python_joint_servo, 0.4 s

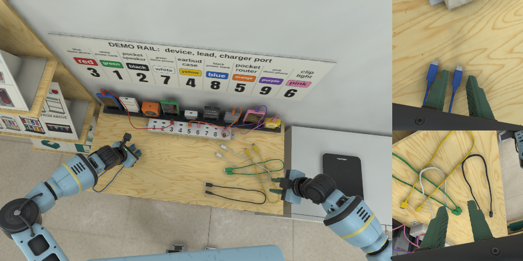R joints 110 67 -96 111 103 -63 -40, 461 -270 129, 8 42 -90, -98 18 0, 30. L joints 114 56 -120 96 85 -38 6, 553 315 23, 34 -24 -91, -59 -80 -1, 27. Torso joints 448. Base. Camera 339 19 1123, 30 3 -95, 11 -99 0
right.servo_j([1.922, 1.176, -1.683, 1.940, 1.797, -1.098, -0.702])
right.gripper.move(0.030)
left.servo_j([1.995, 0.983, -2.102, 1.682, 1.483, -0.657, 0.100])
left.gripper.move(0.027)
torso.move(0.448)
base.move(0.000, 0.000, 0.000)

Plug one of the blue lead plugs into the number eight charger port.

left.servo_j([1.982, 0.979, -2.102, 1.673, 1.478, -0.646, 0.100])
